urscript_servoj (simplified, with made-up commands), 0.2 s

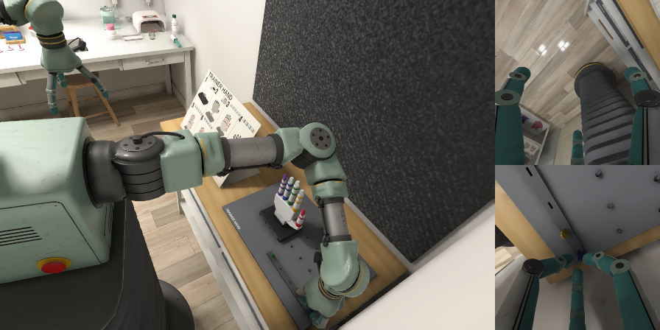R joints 79 81 128 103 78 76 106, -178 -583 58, -1 0 -100, -69 -72 1, 19, tips 0 -17 147, 16 9 146, -15 9 147. L joints 111 10 -96 87 -104 107 -49, 482 -13 336, 0 0 -100, 0 -100 0, 142, tips 0 82 147, 71 -41 147, -71 -41 147. Torso joints 401. Base. Camera -326 -276 820, 65 -26 -71, -26 -96 11
right: servoj([1.3732, 1.4112, 2.2384, 1.8056, 1.3578, 1.3185, 1.8415])
right: rq_move(221)
right: set_thumb([0.000, -0.017, 0.147])
right: set_index([0.016, 0.009, 0.146])
right: set_middle([-0.015, 0.009, 0.147])
left: servoj([1.9332, 0.1775, -1.6842, 1.5217, -1.8098, 1.8725, -0.8482])
left: rq_move(0)
left: set_thumb([0.000, 0.082, 0.147])
left: set_index([0.071, -0.041, 0.147])
left: set_middle([-0.071, -0.041, 0.147])
set_torso([0.401])
set_base([0.000, 0.000, 0.0000])

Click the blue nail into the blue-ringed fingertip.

right: servoj([1.4149, 1.4378, 2.2526, 1.7839, 1.3697, 1.2532, 1.8618])
right: rq_move(235)
right: set_thumb([0.000, -0.012, 0.147])
right: set_index([0.012, 0.006, 0.146])
right: set_middle([-0.011, 0.007, 0.147])
left: servoj([1.9340, 0.1776, -1.6839, 1.5218, -1.8094, 1.8731, -0.8482])
set_base([0.000, 0.000, 0.0002])
